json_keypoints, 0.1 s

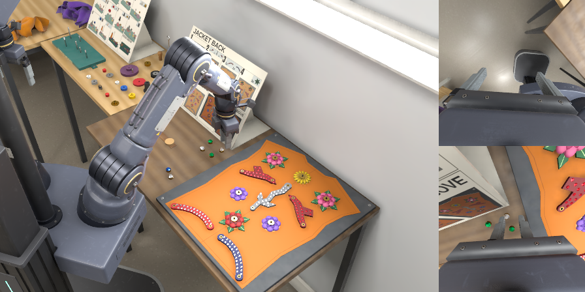R 460 -384 55, 0 -1 -100, -77 -64 0, 29. L 340 300 259, 0 0 -100, 0 -100 0, 110. Base. Camera -644 -695 1086, 71 21 -68, 29 -96 0
{"right": {"points": [459.5, -383.1, 174.8, 478.5, -368.1, 54.7, 440.7, -399.6, 54.9]}, "left": {"points": [340.1, 300.0, 379.1, 339.9, 235.2, 259.0, 339.9, 365.2, 259.2]}, "base": [0.0, 0.0, 0.000]}

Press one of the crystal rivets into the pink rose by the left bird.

{"right": {"points": [464.8, -367.6, 164.0, 484.0, -352.2, 44.0, 446.1, -383.7, 44.0]}, "left": {"points": [339.7, 299.9, 379.1, 339.6, 235.0, 259.1, 339.6, 365.0, 259.2]}, "base": [0.0, -0.2, 0.000]}
